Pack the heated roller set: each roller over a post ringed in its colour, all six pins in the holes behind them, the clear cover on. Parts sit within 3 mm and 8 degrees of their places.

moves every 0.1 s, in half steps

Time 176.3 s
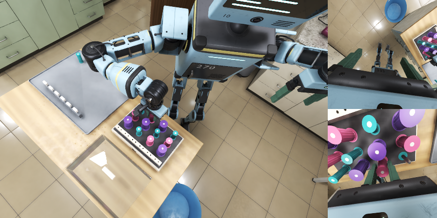C562 R513688334500600500422500563029e451642379 L622608320500600500400500501110e685590345

R500514500
hold
hold
hold
R500500500
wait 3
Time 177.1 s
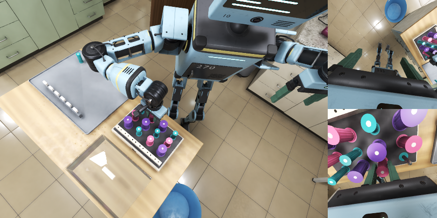C562 R513688334500600500422500563029e451642379 L622608320500600500400500501110e685590345

R500500500500500500510
R500500500500500500509
hold
hold
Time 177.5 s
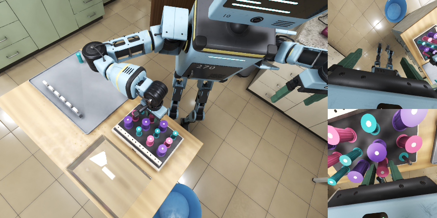C562 R513688334500600500422500563038e451642379 L622608320500600500400500501110e685590345

R500490500
R500466500
R496442504
R482424513
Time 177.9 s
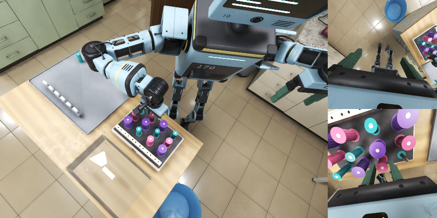C562 R512682335500600500422500563038e451640379 L622608320500600500400500501110e685590345

R465428529
R441454551
R423482567
R417496573
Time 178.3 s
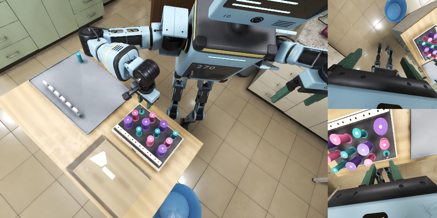C562 R501671345500600500422500563038e445632396 L622608320500600500400500501110e685590345

R417498570500500500503
R417498570e507456645
R417500573
R416500571501500501500
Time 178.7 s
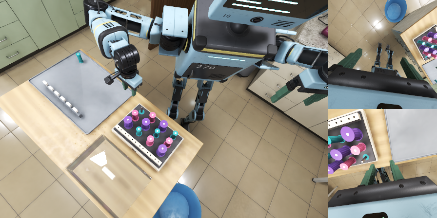C562 R483671360500600499422501563041e446623428 L622608320500600500400500501110e685590345

R416500571501500501503
R417500570e546482607
R417500570e548492594
R416500571e550496582
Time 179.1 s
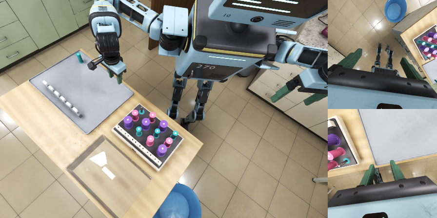C562 R467671374500600500422500563044e456618452 L622608320500600500400500501110e685589345

R416500571501500501504e548498570
R417498570e544500557
R416500571e539504549
R416500571
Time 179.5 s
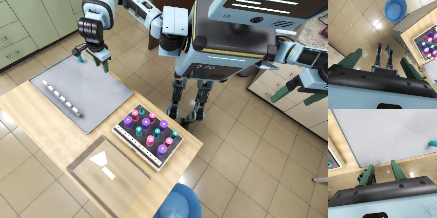C562 R447671391500600500422500563048e466618466 L622608320500600500400500501110e685590345

R416500571
R417500570
R417500570e513508515
R416502571e508510509
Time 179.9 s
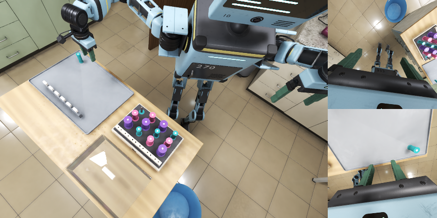C562 R429671407501600500422501563048e471619471 L622608320500600500400500501110e685590345

R416508571e503508503
R419516568e496510498
R426532562
R440554550
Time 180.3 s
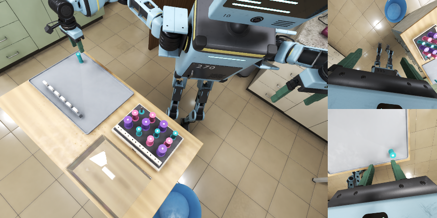C562 R412675422501600500422501563048e470622471 L622608320500600500400500501110e685590345

R457566533
R477560516
R493544504
R499522499501500501500
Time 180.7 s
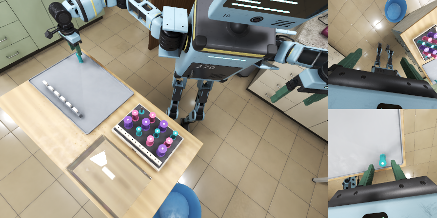C562 R406687427500600500422501563048e469626470 L622608320500600500400500501110e685590345

hold
hold
hold
R500520500500500500497
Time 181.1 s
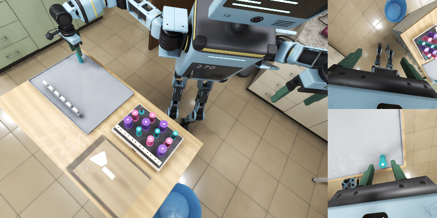C562 R406688427500600500422500563048e469626470 L622608320500600500400500501110e685590345

R501542501500500500488
R500548500e500526500
R500540500
R500524500
